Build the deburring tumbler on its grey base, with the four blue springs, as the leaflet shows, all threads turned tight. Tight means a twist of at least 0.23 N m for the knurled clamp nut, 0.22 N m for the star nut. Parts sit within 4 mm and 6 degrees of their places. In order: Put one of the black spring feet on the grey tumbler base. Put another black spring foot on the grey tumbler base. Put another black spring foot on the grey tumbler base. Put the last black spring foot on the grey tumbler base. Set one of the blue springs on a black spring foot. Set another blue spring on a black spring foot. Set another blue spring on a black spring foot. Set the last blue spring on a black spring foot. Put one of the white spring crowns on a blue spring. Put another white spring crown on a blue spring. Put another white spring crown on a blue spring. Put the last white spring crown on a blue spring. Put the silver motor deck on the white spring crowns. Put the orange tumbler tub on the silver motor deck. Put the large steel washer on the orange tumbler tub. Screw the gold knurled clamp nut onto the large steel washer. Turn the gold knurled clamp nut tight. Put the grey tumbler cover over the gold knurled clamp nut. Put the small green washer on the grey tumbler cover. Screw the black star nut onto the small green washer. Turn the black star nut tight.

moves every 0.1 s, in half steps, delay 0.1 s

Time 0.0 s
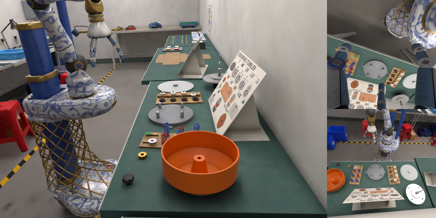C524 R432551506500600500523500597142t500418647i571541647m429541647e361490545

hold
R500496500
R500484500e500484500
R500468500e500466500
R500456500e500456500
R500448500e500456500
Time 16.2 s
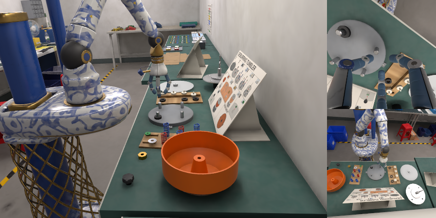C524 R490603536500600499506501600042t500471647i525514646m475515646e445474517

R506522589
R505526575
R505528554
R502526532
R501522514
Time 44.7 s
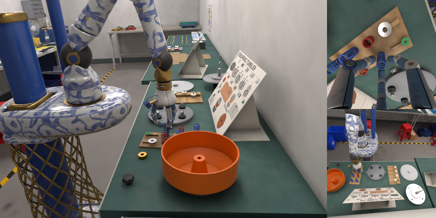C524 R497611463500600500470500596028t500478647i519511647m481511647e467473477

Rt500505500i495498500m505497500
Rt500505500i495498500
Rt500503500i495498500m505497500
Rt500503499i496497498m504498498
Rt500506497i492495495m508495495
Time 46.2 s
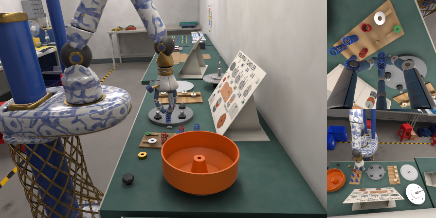C524 R501598474500600499470501596018t500483646i515508646m485508647e457468483

R532476598e489504547
R532480598e493508546
R533482599e499510543
R533484599e503514542
R533488599e505518542
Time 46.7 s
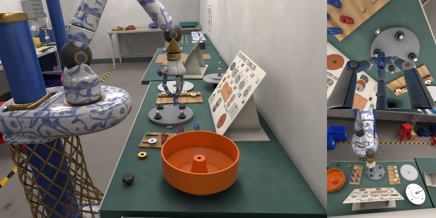C524 R509592501500600499470501595018t500483646i515508646m485508647e454469496

R530490598e506520542
R527494584e510520537
R521500565e510518531
R513506542e508514521
R507508525e507510513
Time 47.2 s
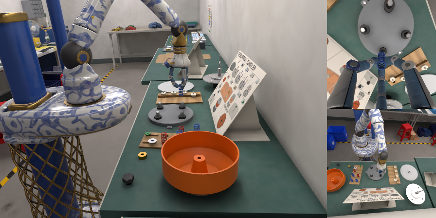C524 R516591523500600499470501595018t500483646i515508646m485508647e456474507

R504504511
R501500504502500500500
R500500500
hold
R500502500m511493494
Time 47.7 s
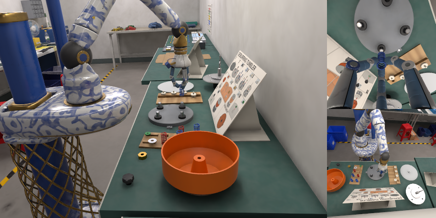C524 R517592526500600500470500595018t500483646i515508646m485508647e457476509

R500514500
R500526498
R502532498
R502532498
R500526498
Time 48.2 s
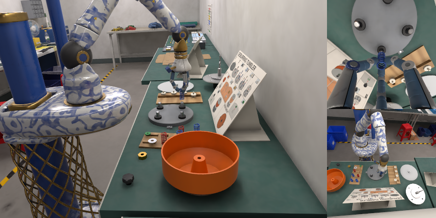C524 R517598526500600500470500595018t500483646i515508646m485508647e460478510

R498518500
R500522500
R500530500
R500524500
R500512500
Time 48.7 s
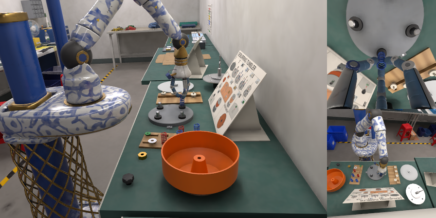C524 R517605526500600500470500595018t500483646i515508646m485508647e463481512

hold
hold
R500500500500498500500t500506498i492496497m508495496
R500500498500494500500t500502499i497499499m503498499
R500498500t500499500i501500500m499500500
R500492500t500499500i501501500m499501500
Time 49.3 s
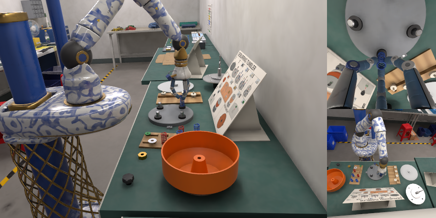C524 R517606526500600500468500595019t500482646i515508647m485508647e464482512

R500476500t500498500i502501500m499501500
R499460496t500498500m498501500
R501448485t500495500i505503500m495503500e475474487
R503448467t500495500i505503500m494503500
R510464437t500496500
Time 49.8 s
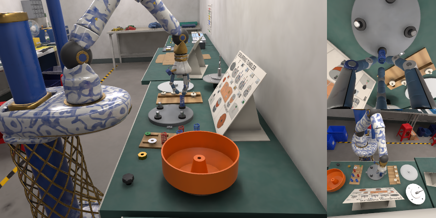C524 R517598524500600500468500595026t500479647i518510647m482510647e460478510

R514486409500502500500m498502500
R514500399t500499500i501501500
R514506399
R514508399e519502465
R516510399498502500500
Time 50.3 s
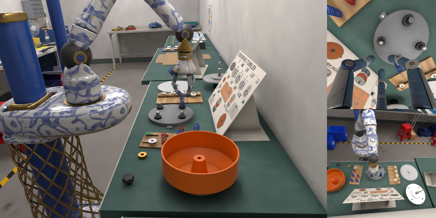C524 R520594501500600500469500595035t500474647i522513647m478513647e462474498

R514512399
R514516399
R514518399
R513520403500502500500
R510520418
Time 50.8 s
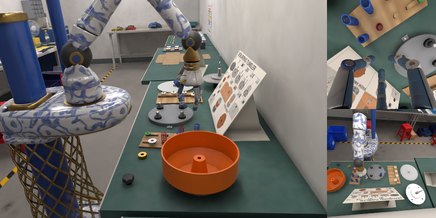C524 R525598473500600500469500595035t500474647i522513647m478513647e469476486

R508518437
R506516460
R505514474e514512497
R502508487e507508505
Re500502502
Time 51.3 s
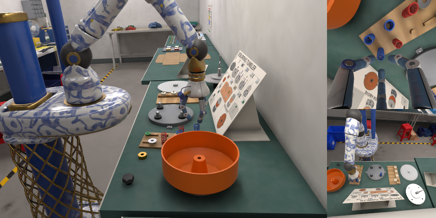C524 R527603458500600500470499595035t500474647i522513647m478513647e475480479

hold
hold
R500516502
R498532500
R498532500
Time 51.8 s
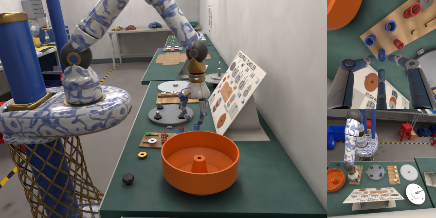C524 R527604458500600500470500595035t500474647i522513647m478513647e476481479

R498526500
R498516500
R500510500
hold
hold
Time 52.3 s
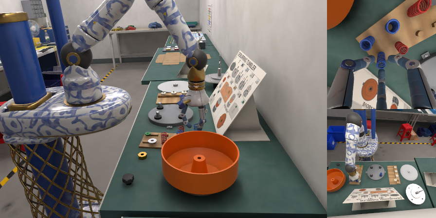C524 R526611458500600500470500595035t500474647i522513647m478513647e479484478

hold
Rt500505500i495497500m505497500
hold
Rt500505500i495497500m505497500
Rt500505500i495497500m505497500
Rt500505500i495497500m505497500
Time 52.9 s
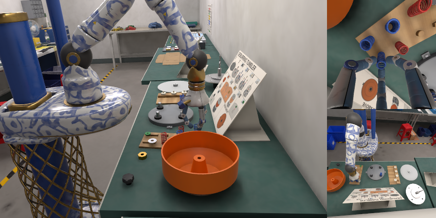C524 R526611458500600500470500595024t500480647i518510647m483510647e479484478

Rt500505500i495497500m505497500
Rt500502499i497498498m503498498
Rt500505497i493496496m507495496
Rt500508495i489494493m511493493
Rt500509496i488494494m512493494
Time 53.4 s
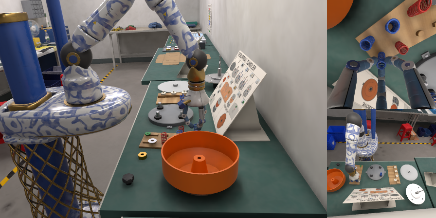C524 R526611458500600500470500595019t500482647i515508647m485509647e479484478

R500494500i489494494
R500488500i490494495
R500476500
R498462500m511493494
R488454521t500506498i493496497m508495496
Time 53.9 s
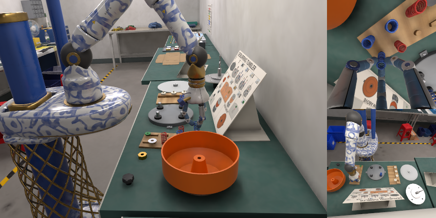C524 R526607458500600500470500595018t500482646i514508646m485509647e478483478

R470454555
R459460580t500506497
R453468589t500507497
R451476592t500508497i491495496m509494495e448470545
R450480594t500509496i490494495m511493494
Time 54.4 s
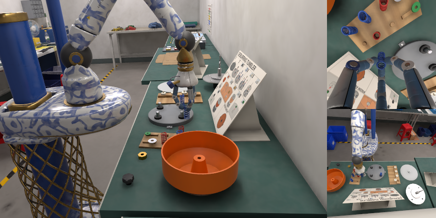C524 R517596476500600500470500595018t500482646i515508647m485509647e465473486

R450482594
R450484594
R450486594
R450488594
R450490594
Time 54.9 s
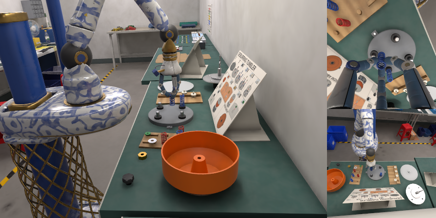C524 R503592502500600499470501595018t500483646i515508647m486509647e452467495

R452490594
R456494585
R463498571e477502527
R472504551
R483508534
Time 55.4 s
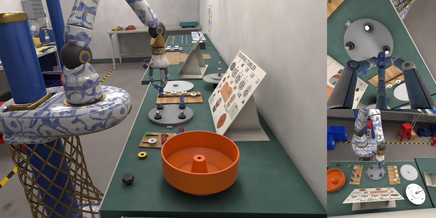C524 R491591524500600499470501595018t500483646i515508647m486509647e443466502

R491506518
hold
R498500500
hold
hold
R502512500
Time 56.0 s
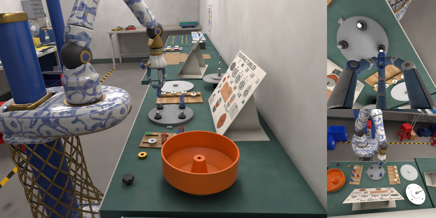C524 R489592528500600500470500595018t500483646i515508647m486509647e442467505

R502526500
R502532500
R500530500
R500526500
R500520500
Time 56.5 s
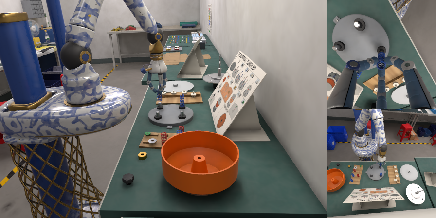C524 R490598528499600500470500595018t500483646i515508647m486509647e446470508

R500524498
R500528498
R500522500
R500510500
R500504500
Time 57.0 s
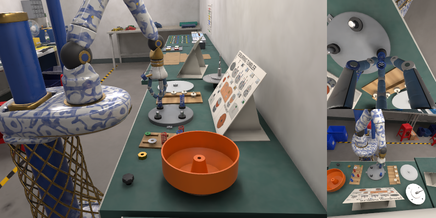C524 R490605528499600500470500595018t500483646i515508647m486509647e450473511

hold
Rm510492494
hold
Rt500507497i492496496m508494496
R500500500500498500500t500502499i497498499m503498499
R500498500500496500500t500499500i501500500m500501500
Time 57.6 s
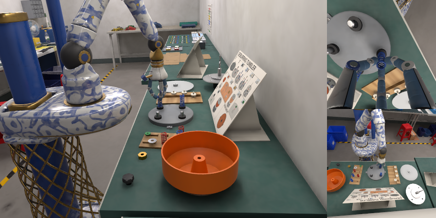C524 R490606528500600500470500595018t500482646i515508647m485508647e451473511

R500496500500496500500t500499500i501501500m499501500
R500492500t500498500i502501500m499501500
R500476500t500498500i502501500m498501500
R499458496t500495500i505503500m495503500
R503448483t500495500i506504500m494503500
